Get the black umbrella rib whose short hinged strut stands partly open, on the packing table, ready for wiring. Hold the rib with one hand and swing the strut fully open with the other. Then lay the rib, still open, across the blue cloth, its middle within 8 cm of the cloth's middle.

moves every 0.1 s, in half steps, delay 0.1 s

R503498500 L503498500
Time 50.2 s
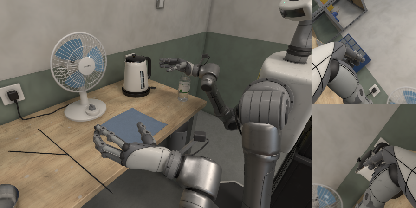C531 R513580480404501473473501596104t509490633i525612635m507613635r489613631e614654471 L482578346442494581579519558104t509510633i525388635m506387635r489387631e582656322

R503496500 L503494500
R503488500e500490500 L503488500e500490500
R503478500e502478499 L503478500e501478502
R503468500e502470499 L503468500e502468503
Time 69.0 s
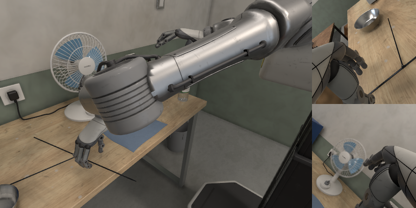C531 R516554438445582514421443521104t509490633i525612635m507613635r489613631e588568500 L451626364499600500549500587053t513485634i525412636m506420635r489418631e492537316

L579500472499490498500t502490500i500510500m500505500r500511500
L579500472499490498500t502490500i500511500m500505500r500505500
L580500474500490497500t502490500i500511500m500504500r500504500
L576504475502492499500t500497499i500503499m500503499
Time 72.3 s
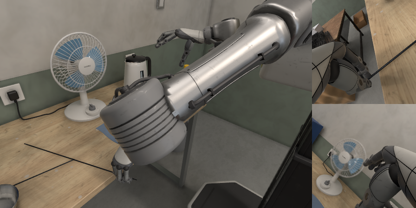C531 R516555438445582514421443521104t509490633i525612635m507613635r489613631e588567500 L479637355500600500540500592000t517456634i524441636m506443635r489445631e500542307

Lt504467483i499521490m500510495r500503499
Lt503469484i503523489r500502499
Lt503470485
Lt503469484i497522490r500504498
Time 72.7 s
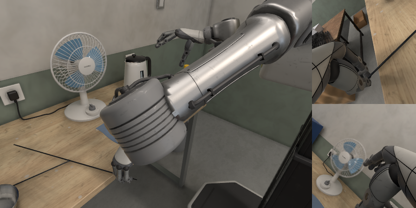C531 R516554438445582514421443521104t509490633i525612635m507613635r489613631e588567500 L479637355500600500539500592000t518454634i525441636m507442636r489446631e500542307

Lt503469484i496520490m498512493
Lt502470484i497517492
Lt503471485m500506497r500500501
Lt503472485
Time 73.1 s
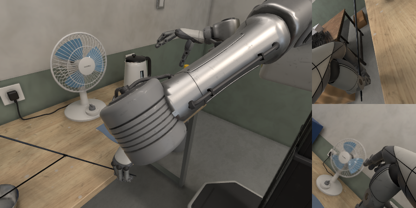C531 R516554438445582514421443521104t509490633i525612635m507613635r489613631e588567500 L479637355500600500539500592000t519450632i520442635m505450631r489450629e500542307

Lt503472485i500520491m500503499r500499500
Lt503473485r500501499
Lt503473485
L503500500t503473485
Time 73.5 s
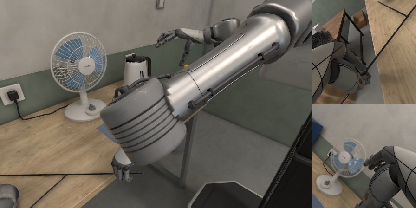C531 R516554438445582514421443521104t509490633i525612635m507613635r489613631e588567500 L479637355500600500539500592000t519449632i523441636m506450632r489450629e500542307

L504504499t503473485
L507508500t503473485
L508512501t503473485
L508512501t503473485
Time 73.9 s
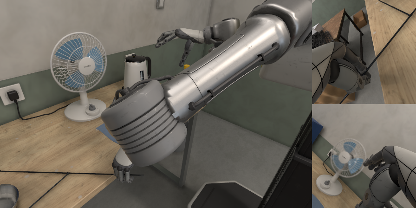C531 R516554438445582514421443521104t509490633i525612635m507613635r489613631e588567500 L479639355500600500539500592000t519449632i523441636m506450632r489450629e500543307

L508510501t503473485
L507508500t503473485
L507504500t503473485
Lt502482491i499514494m500502499
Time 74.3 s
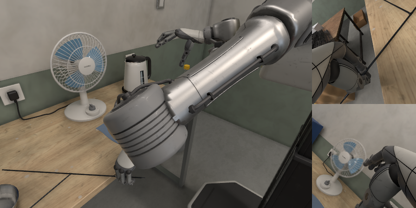C531 R516554438445582514421443521104t509490633i525612635m507613635r489613631e588567500 L480641355500600500539500592000t519449632i523440636m506450632r489450629e501545308

L503498500t500496499i500503499m500501500
Lt500501500i499500500m500499500
Li499499500r500499500
Lt499506500i500498499m500492501r500491501
Lt498511501i501495499m500491502
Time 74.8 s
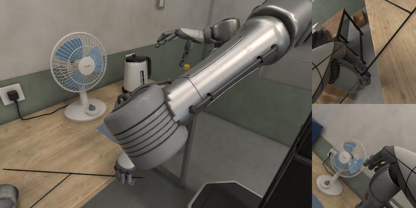C531 R516554438445582514421443521104t509490633i525612635m507613635r489613631e588567500 L481641355500600500539500592000t518451632i523439636m506450632r489450629e501545308

Lt497515502i501492500m501485503r500488501
Lt497515501i501490500m501485502r500486502
Lt498510501i500494500m501489502
Li500498500m500494501r500492501
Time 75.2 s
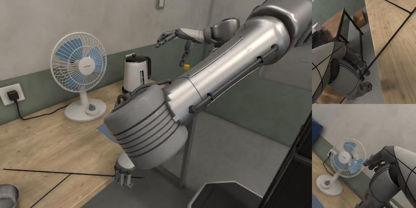C531 R516554438445582514421443521104t509490633i525612635m507613635r489613631e588567500 L481641355500600500539500592016t516465634i525431636m506435634r489436630e501545308

hold
hold
L503492500t500501500i500499500m500499500r500498500
L503478500t499504500i500495500m500495500r500495500
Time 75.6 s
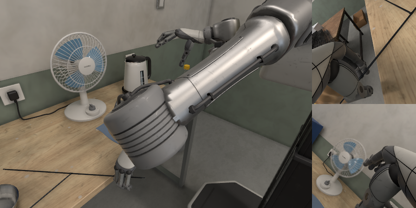C531 R516554438445582514421443521104t509490633i525612635m507613635r489613631e588567500 L480641355500600500539500592026t515470634i525428636m506429635r489428631e501545308

L500460500500498500500t499507500i500493500m500493500r500493500
L497448500
L493440500500498500500
L478438501500494500500
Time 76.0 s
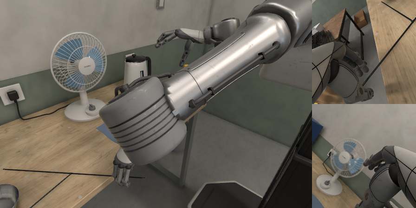C531 R516554438445582514421443521104t509490633i525612635m507613635r489613631e588567500 L480634355500600500539500592038t514476634i525422636m506422635r489422631e500541306

L468440501500492500500
L468452501500492500500
L477466499500494500500
L490482500
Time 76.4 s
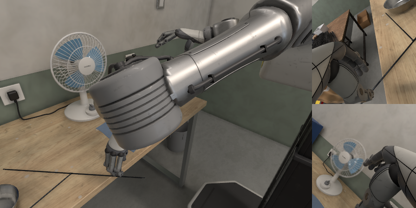C531 R516555438445582514421443521104t509490633i525612635m507613635r489613631e588567500 L474622355500600500534500594039t514477634i525421636m506422635r489421631e498533305

L500492500
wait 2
Li500499500
Lt499505501i499493502m500506497r500502499
Lt498516502i497482502m499523482r499518490
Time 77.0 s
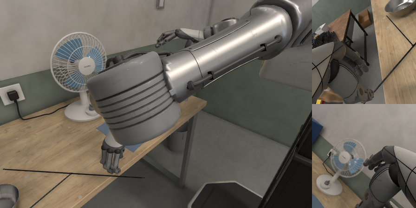C531 R516554438445582514421443521104t509490633i525612635m507613635r489613631e588567500 L472620355500600500533500594040t514477634i525421636m506422635r489421631e497532305

Lt496525500i495477500m499528464r499532471
Lt496525498i494477498m500521457r500531452
Lt498518497i495484497m501508466r501516453
Lm501502486r501503473
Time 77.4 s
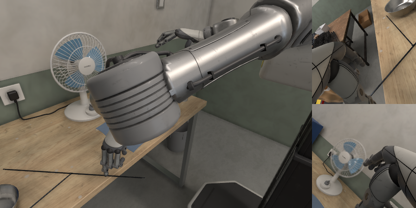C531 R516554438445582514421443521104t509490633i525612635m507613635r489613631e588567500 L472620355500600500533500594061t510501635i520396636m505451599r488454600e497532305

Lm501501493r501499490
Lr500500497
L498498501500498500500t500497501i499506501m500500497
L488500501498496501500t501493501i499510501r500500499
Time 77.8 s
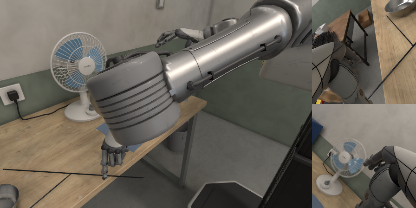C531 R516554438445582514421443521104t509490633i525612635m507613635r489613631e588567500 L472620355500600500533500594074t509510633i517388634m507453582r489457572e497532305

L476502500498494501500t502490501i500511501
L461506501498492501500t502490500i500510500
L450508502498490501500t501491499i500510497
L442508502498490501500t502491498i500511494
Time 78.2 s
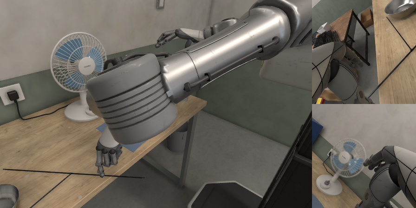C531 R516554438445582514421443521104t509490633i525612635m507613635r489613631e588567500 L467621355500600499529501596057t510500634i516401636m506453581r489457571e496533307

L440508502498488501500t502491495i500510491
L440508502498488501500t502490492i500509491e490524530
L438508500498488501500t503490490i501509494
L438508500497488502500t502490493i501510497
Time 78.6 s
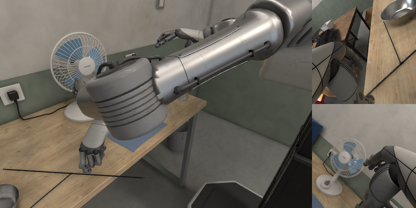C531 R516555438445582514421443521104t509490633i525612635m507613635r489613631e588567500 L453623355500600498520502598036t513487629i516416626m506453581r489457571e494537313

L440506502498488504500t502491497i501510500
L440506502498488504500t501493499i501510500
L440508502497490502500i501505500
L442508502498490501500t501496500i501504500
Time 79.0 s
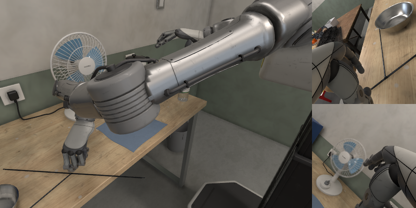C531 R516554438445582515421443521104t509490633i525612635m507613635r489613631e588568500 L439626355500600496511504599019t515476622i518428624m507453580r489457571e491540322

L450506502500490503500t501495500
L461504501498492504500i500502500
L476502500t501495500
L490498500500498503500t500498500i500503499
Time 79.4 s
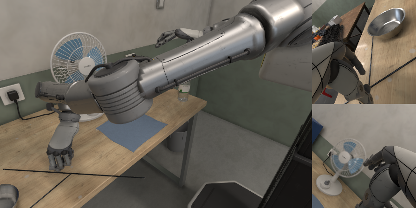C531 R516555438445582514421443521104t509490633i525612635m507613635r489613631e588568500 L428628356501600495503505600012t516470622i519431624m507453580r489457571e488543332

Li500501500
Lt500499500i499500500
Lt500498500
L503502500i500501500
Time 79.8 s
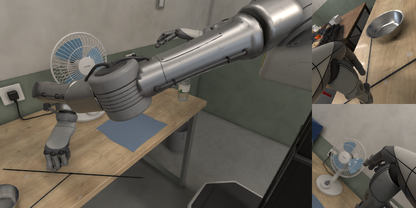C531 R516554438445582514421443521104t509490633i525612635m507613635r489613631e588568500 L426628356500600495502505600009t517468622i518432624m507453580r489457571e487543333

L503516500t500498499i500503499
L502530499t500499500i500501500
L502534499t500498500i500502499
L503532500503500500500t500494499i501506498m500500497r500500498
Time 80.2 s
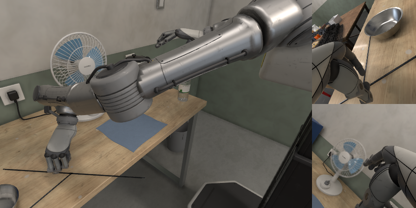C531 R516554438445582514421443521104t509490633i525612635m507613635r489613631e588568500 L426632355500600495502505600006t517466622i518433624m507453580r489457571e487545335

L504526499t500500501i500499500m500500499r500500499
L504518499t500501501i500499501m500500501r500500501
Lr500500501
L503502500r500500501
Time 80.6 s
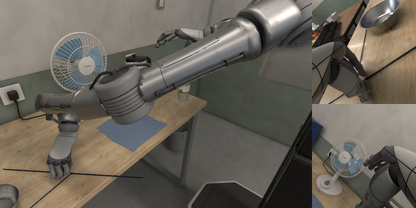C531 R516554438445582514421443521104t509490633i525612635m507613635r489613631e588568500 L426638355500600496502504600003t517463622i519434623m507453579r489457571e488548337

hold
Lt499502501i499499501
hold
L503504500t499503501i499498501
L503506500t500499501i500501501
L503508500t500496501i500504501
L503510500
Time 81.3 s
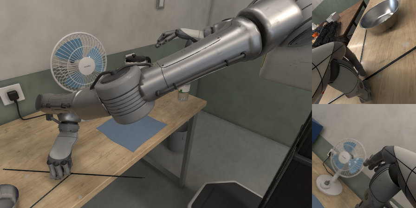C531 R516554438445582514421443521104t509490633i525612635m507613635r489613631e588568500 L426638355500600496502504600003t517464622i519435623m507453580r489457571e488548337

Lt501496500i501504500
Lt501496500i501504500
Li500504501
Lt501497501
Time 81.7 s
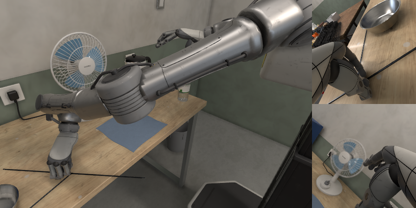C531 R516554438445582514421443521104t509490633i525612635m507613635r489613631e588568500 L426638355499600496502504600000t518459622i519438623m507453580r489457571e488548338

Lt500497501i500503501
Lt500497501i500503501
Li500503501
Lt499500500i500500501
L504508502t500496499i500503499m500500499r500500498
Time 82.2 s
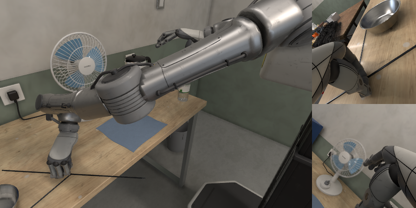C531 R516554438445582514421443521104t509490633i525612635m507613635r489613631e588568500 L426638355499600496502504600000t519455622i519441623m507453580r489457571e488548338

Lm500500497r500500497
L504506502t500496499
L503504500t500496499m500500497r500499498
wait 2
L504498502
L504490502t500496499i501504499m500500499r500500499
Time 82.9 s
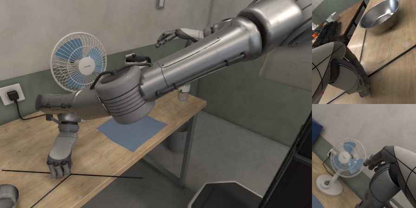C531 R516554438445582514421443521104t509490633i525612635m507613635r489613631e588568500 L426638355499600496502504600000t519455622i519441623m507453576r489456568e488548337

L507478503497500500500
L511466502t500495498i501505498
L522460506496500501500t501494497i501506497m500500499r500500499
R506498501 L529456509493500500500t501493497i501507497m500500498r500500498
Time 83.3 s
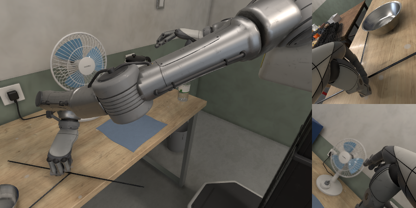C531 R516555438445582514421443521104t509490633i525612635m507613635r489613631e588568500 L427635356500600495502505600000t519454622i520441623m507453575r489456567e488546335

L530456510490500500500t501493497i501508496m500500497r500499498
L528458512490500500500t500492497r500499498e491478501
L524466510492500499500t501491496i502509495m500499498r500499498e491476504
L519474506t501490496i502510495m500499498r500500498e492482506
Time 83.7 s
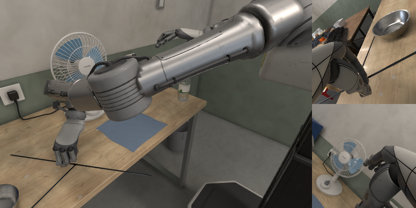C531 R516554438445582514421443521104t509490633i525612635m507613635r489613631e588567500 L432626357499599489502511599000t519454622i519441624m507453572r489455565e487541332

L511484502t501490496i502511494m500499498r500500498
L506494501499498498500t501489495i502512493m500500497r500499498
Lt501489495m500500498r500499498
L503498500t501489496m500500498
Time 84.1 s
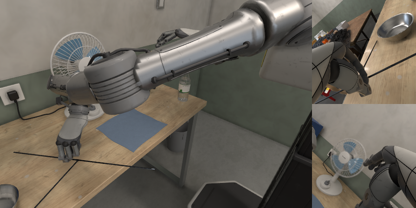C531 R516554438445582514421443521104t509490633i525612635m507613635r489613631e588567500 L435622358499599486502514599000t519454622i520441624m507452570r489454562e486538332

Lt501490496
L506492501496502501500
L508486504493502500500e492490513
L509480509491502501500e489484518
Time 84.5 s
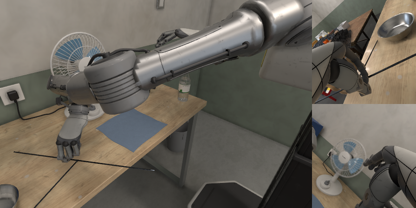C531 R516554438445582514421443521104t509490633i525612635m507613635r489613631e588567500 L435622358500599485502515599000t519453622i522441624m507452568r489454561e486538332

L510474510490502500500e490484520
L510474510488502501500i500513492r500500499e491488521
L511476509488502501500e491488521
L511478509490502500500e491486519
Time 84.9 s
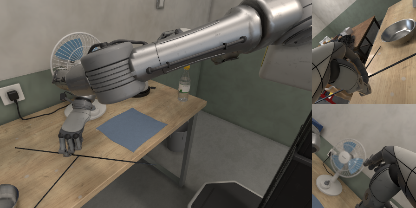C531 R516554438445582514421443521104t509490633i525612635m507613635r489613631e588567500 L436618360499598478504522597000t519453621i522441624m507452568r489454561e484535335

L509482506493502500500e491492519
Le495496514
hold
hold
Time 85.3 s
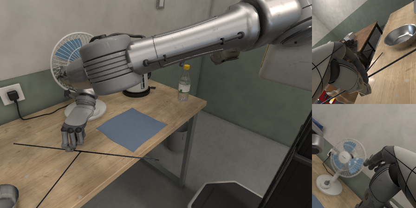C531 R516554438445582514421443521104t509490633i525612635m507613635r489613631e588567500 L438615361498596473505527596000t519453621i521440624m507452568r489454560e482532337

hold
Rm500499500
Ri497500500m499484499r500491501
Ri494500500m498457486r499460495
Ri493500499m500442461r500434467
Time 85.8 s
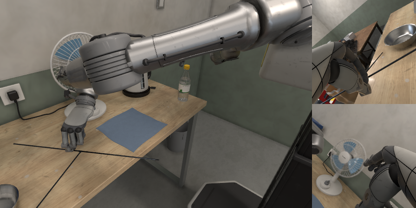C531 R516554438445582514421443521101t509490633i523612635m506602635r489607632e588567500 L438615361498596473505527596000t519453621i521440624m507452568r489454560e482532338

Ri495500499m501455450r500445446
Rm502480462r502474452
Rr501496473
Rm500499495
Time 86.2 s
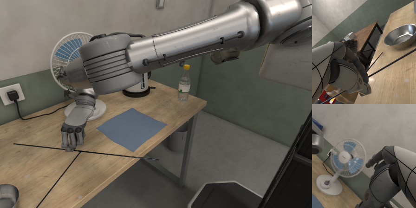C531 R516554438445582514421443521074t509490633i517612634m506548583r489543578e588567500 L438615361498596473505527596000t519453621i521440624m507452568r489454560e482532338

Rr500501496
Lt502492497i501514491
Rr500500499
hold
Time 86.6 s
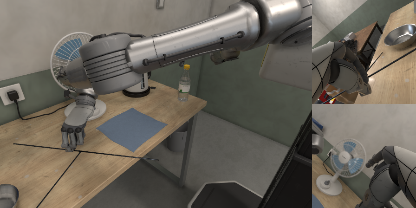C531 R516554438445582514421443521073t509490633i517612634m506547581r489544572e588567500 L438615361498596473505527596000t519453621i520440624m507452568r489454560e482532338

Re489476518
Re474440539
Re467418546
Re466410542
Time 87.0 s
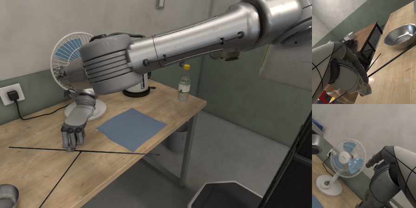C531 R516554438444582515421442521073t509490633i517612634m506547581r489543571e585561504 L438615361498596473505527596000t519453621i519440624m507452568r489454560e482532337

R503498500500500500500e466408535
Re467404529
Rt500503501i499493502e470404524
R508496504499498498500t501507501i499490502e487434519 L504504502502502499500
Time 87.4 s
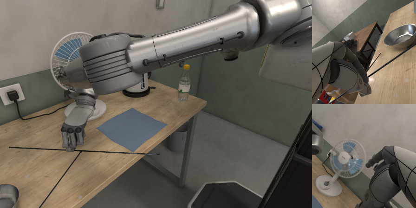C531 R516555438444581515421442521073t509490633i517612634m506547581r489543571e578542511 L438615361498596473505527596000t519453621i519440624m507452568r489454560e482532337

R510498510500496497500t502510501i500488501e505472521 L509514506504502499500e499502506
R513500515500494497500t502510500i500489500e518490524 L513524508509504499500e498500504
R515498521500494497500t501509500i500490497e525490531 L516532508512504499500e502504499
R520498525499490496500t502509497i500490493e536486543 L519536509514506499500
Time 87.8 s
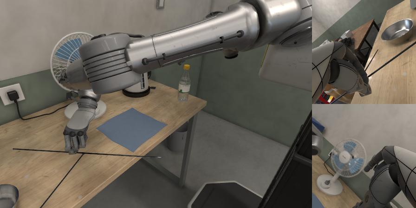C531 R517555440445582513420443518054t511502634i516596635m506547581r489543571e578533515 L439619362498597477508523597000t519453622i519440624m507452568r489454560e482532338

R523500528499488496500t502510494i500490490e544486547 L519536513514506499500
R526500536499486496500t502510491i500491491e557484555 L525534517513508498500
R528500542499486496500t502509491i500491495e565478559 L529530523512510499500
R529500543499484496500t502509494i501490498e573468563 L536520529510512500500
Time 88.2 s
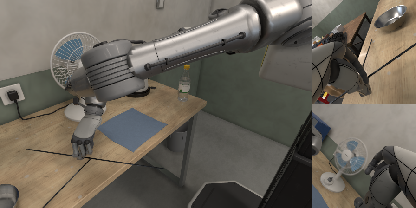C531 R522555447446584508417446511033t513515627i516583624m506547581r489543571e587530525 L443628365499599487513513598000t519454622i519441624m507452568r489454560e484535336

R531500542498484494500t502509497i501490500e571446560 L540512531507514500500
R531498539498484494500t501507499i501490500e552374551 L542506534504516499500
R528500539499484496500t501505500i501495500e531302532 L541502537504516499500
R527498540498486494500t501504500i501496500e536326516 L541500537504516499500
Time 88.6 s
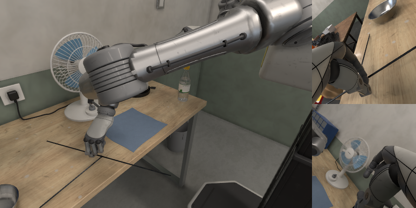C531 R528555455449586501414449501018t515525622i518571624m506547580r489543571e600515537 L451631373498600491524509597000t519454622i519441624m507452568r489454560e484537335

R524498537500488493500t501505500e553406518 L541502537503516498500
R522498531500490493500t501505500i500498500e556462519 L541500537503514498500
R519498526499492496500t501505500e547478518 L536498533502512499500
R514500519499492498500t500502499i500497499 L529498526502510499500
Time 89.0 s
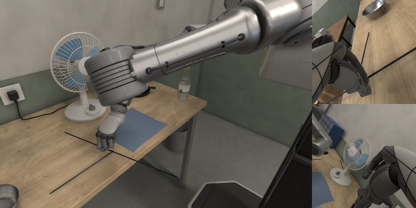C531 R532555462452588497413452494011t516530622i518569624m506547580r489543571e609492541 L460631381498600495535506594000t519454622i519441624m507452568r489454560e484538336

R508500511499494498500t501505498i501493497m500500498r500500498 L523500518502508499500
R506498505t500502500i499500500m500501500r500501500 L513500508
Ri499502501r500500501
Rr500500501
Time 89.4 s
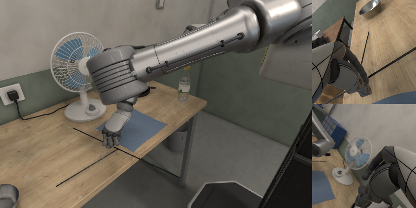C531 R534555465453588495412453491006t517534622i518566623m506547579r489544571e615490543 L463631384498600495539505592000t519454622i519441624m507452568r489454560e484539338

Ri500501500
L503498500
Ri500499500 L510498507500502500500
L518498514500506500500
L526496523500508500500
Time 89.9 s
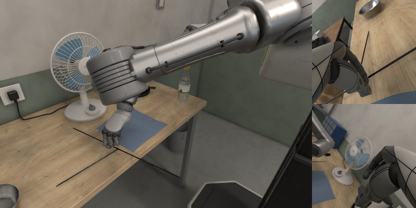C531 R534555465453588495412453491008t517534622i518568624m506547580r489543571e615490543 L464632385498600495539505592000t519454622i519441624m507452568r489454560e484539338

L532498531500510500500
L539498536500512500500
L543498538500512500500
L544498540502512499500
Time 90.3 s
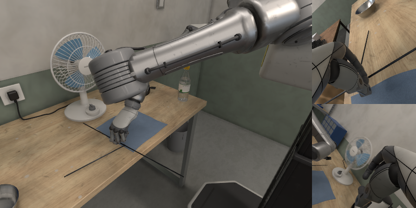C531 R534555465453588495412453491007t517534622i518567624m506547580r489543571e615490543 L470632391498600496546505588000t519454622i519441624m507452568r489454560e484540342

L543498543502512499500
L538498542502512499500e493502545
L535500541502510499500e492498547
L533500543502510499500e494496549
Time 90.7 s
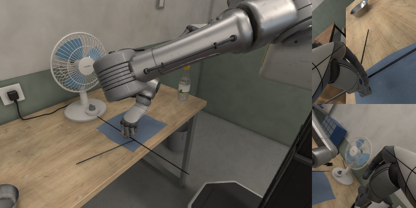C531 R534555465453588495412453491007t517534622i518567624m506547580r489543571e615490543 L479632400498600497554504584000t519454622i519441624m507452568r489454560e483542349

L531500542502508499500e496496552
L528500542502508499500e499502550
L527502540502508499500
L526506536502508499500
